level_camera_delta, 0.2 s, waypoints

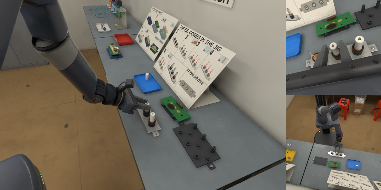R 27 444 468, 80 53 29, 35 0 -94, 28. Base. Camera 516, 2 64 77, 100 -3 0

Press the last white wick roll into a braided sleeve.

R496495498500500500500 B500500500
